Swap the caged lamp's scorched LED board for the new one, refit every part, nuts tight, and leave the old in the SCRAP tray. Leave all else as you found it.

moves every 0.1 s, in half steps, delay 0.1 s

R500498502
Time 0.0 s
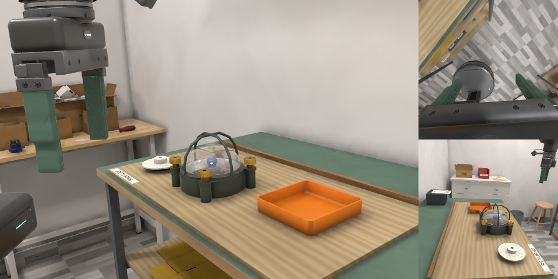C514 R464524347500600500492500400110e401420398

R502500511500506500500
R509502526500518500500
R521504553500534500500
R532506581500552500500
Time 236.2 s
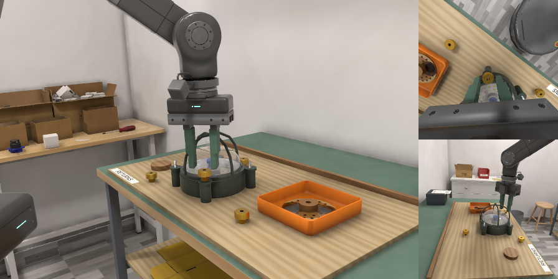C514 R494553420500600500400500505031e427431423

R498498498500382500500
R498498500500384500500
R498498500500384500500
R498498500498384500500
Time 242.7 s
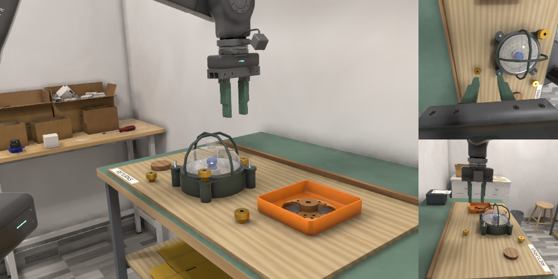C514 R513542462500600499433499425036e434440442

R515600537502418498500
R510578524500438498500
R506550513500458500500
R501522506502480500500
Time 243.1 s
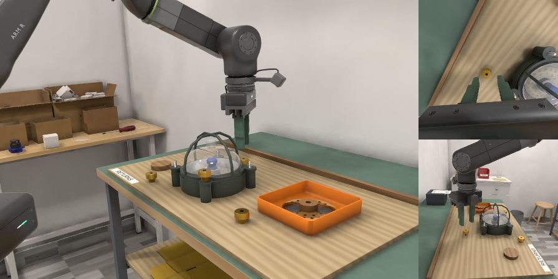C514 R516560468500600499476499403036e442449448

R500506502502494498500
hold
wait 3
R498496498
hold
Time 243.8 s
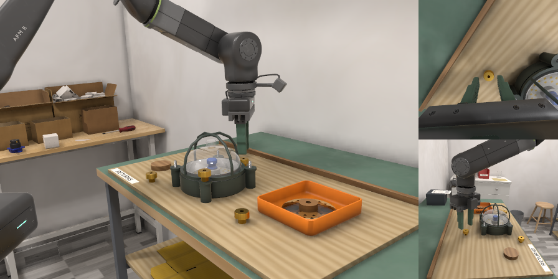C514 R516561469500600500479500402036e442449448

hold
R498498498
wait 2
R498510498
R496522497
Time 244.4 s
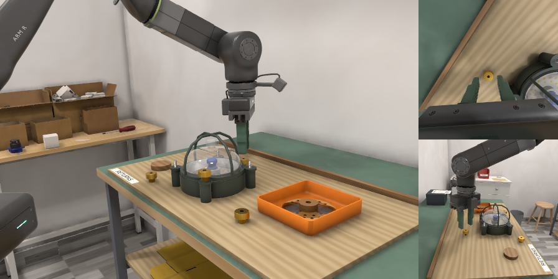C514 R516561469500600500479500402036e443450449

R496526497
R498520498
R498512498
hold
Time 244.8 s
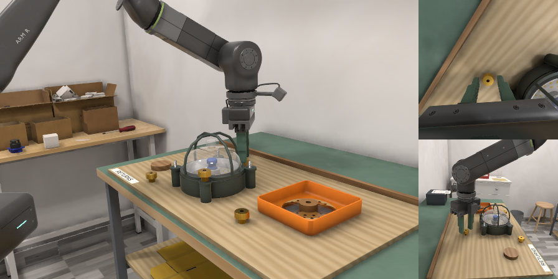C514 R516566468500600500479500402036e444451449

hold
R498498500500500500464
hold
hold
R498498498
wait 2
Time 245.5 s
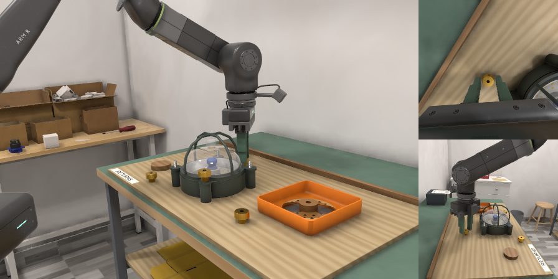C514 R516566468500600500479500402024e444452449

hold
hold
R493476495500468500500
R487456492500436500500
R482452487500414500500
